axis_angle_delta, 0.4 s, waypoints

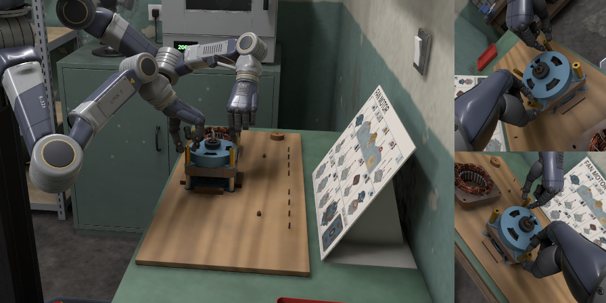R 436 -53 128, 0 1 -100, 91 41 0, 6, tips 15 32 124, 16 62 126, 7 43 69, -9 40 61, -22 39 56. L 545 58 124, 0 0 -100, 12 99 0, 7, tips 14 -31 124, 15 -62 125, 7 -44 71, -10 -40 63, -22 -39 57. Base. Camera 658 -1272 643, -9 92 -39, 99 11 2

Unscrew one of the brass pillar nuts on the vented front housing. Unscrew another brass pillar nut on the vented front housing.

right position: 0.0 0.1 -0.1; rotation: -0.01 -0.01 -1.00 33.0; gripper: 0.0; thumb: 0.0 0.6 -0.1; index: 0.0 -0.6 -0.1; middle: -0.1 0.0 0.5; ring: -0.1 0.1 0.5; little: 0.0 0.0 0.3
left position: 0.1 -0.1 0.1; rotation: -0.02 0.01 -1.00 32.0; gripper: 0.0; thumb: 0.1 -0.6 -0.1; index: 0.1 0.6 -0.1; middle: -0.1 0.1 0.3; ring: 0.0 0.0 0.4; little: 0.1 0.1 0.3
base: 0.0 0.0 0.0
